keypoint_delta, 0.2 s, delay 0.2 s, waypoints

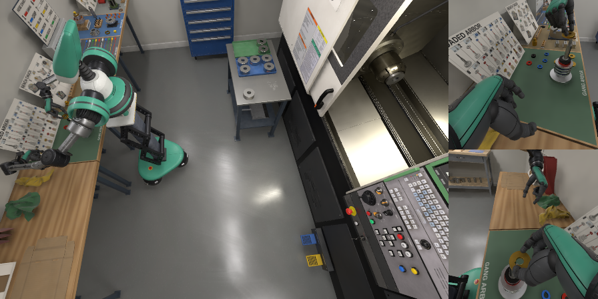R -1218 1120 822, 48 86 -15, -30 0 -95, 17, tips 15 24 124, 15 68 125, 6 45 63, -10 43 56, -22 42 51. L -1257 1159 514, 37 87 33, 67 -1 -74, 35, tips 15 -13 125, 15 -81 125, 7 -44 74, -10 -41 66, -21 -39 60. Base. Camera 1361, -2 90 43, 100 2 0

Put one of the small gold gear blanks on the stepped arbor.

R513518498495500483504500513t502518495i503482494m500500500r500500500l500500500 L500500500497499504502499497t500501500i500500500m500500500r500500500l500500500 B499500500
